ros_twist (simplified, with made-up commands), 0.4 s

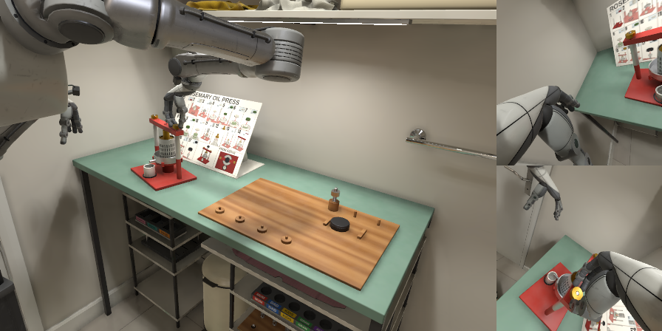R 556 -48 1067, 0 -2 -100, 25 97 -2, 23, tips 16 32 133, 26 72 135, 7 71 134, -11 45 63. L 371 236 1032, 0 0 -100, -82 -57 0, 104, tips 9 10 133, 25 -112 135, 6 -113 135, -11 -113 131. Base. Camera -316 -718 1370, 84 38 -38, 43 -90 3

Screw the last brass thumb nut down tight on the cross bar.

right_twist: {linear: {x: 0.002, y: 0.001, z: -0.004}, angular: {x: 0.02, y: 0.01, z: 1.85}}
right_gripper: {position: 0.025}
right_thumb: {thumb_x: 0.000, thumb_y: -0.006, thumb_z: 0.003}
right_index: {index_x: -0.002, index_y: 0.003, index_z: 0.001}
right_middle: {middle_x: 0.000, middle_y: 0.002, middle_z: 0.004}
right_ring: {ring_x: 0.000, ring_y: -0.002, ring_z: 0.024}
left_twist: {linear: {x: 0.000, y: 0.001, z: 0.000}, angular: {x: 0.00, y: 0.00, z: 0.00}}
left_gripper: {position: 0.104}
left_thumb: {thumb_x: 0.000, thumb_y: 0.000, thumb_z: 0.000}
left_index: {index_x: 0.000, index_y: 0.000, index_z: 0.000}
left_middle: {middle_x: 0.000, middle_y: 0.000, middle_z: 0.000}
left_ring: {ring_x: 0.000, ring_y: 0.000, ring_z: 0.000}
cmd_vel: {linear: {x: 0.000, y: 0.000}, angular: {z: 0.000}}
